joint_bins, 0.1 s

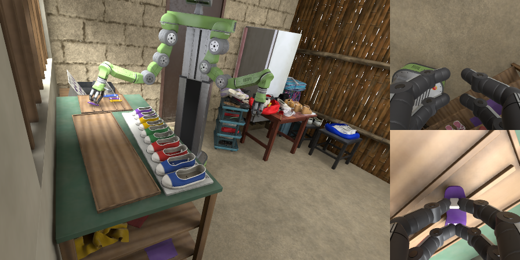R joints 37 16 8 85 141 108 96, 498 -531 827, 23 -26 -94, 96 22 17, 7, tips 19 -12 146, 18 11 145, -18 5 145, -18 -5 145. L joints 72 -22 77 62 111 158 -126, 200 563 930, 0 1 -100, 96 27 0, 12, tips 18 15 147, 18 -14 147, -18 -14 147, -18 14 147. Torso joints 713. Base. Camera 1630 598 1420, -86 -27 -44, -36 92 13

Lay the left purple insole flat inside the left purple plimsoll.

128 128 135 132 120 144 119 0 128 128 128 128 128 128 128 128 128 128 128 128 128 128 128 128 128 128 128 26 128 128 128 128 128 128 128 128 128 128 128 128 128 128 128 128
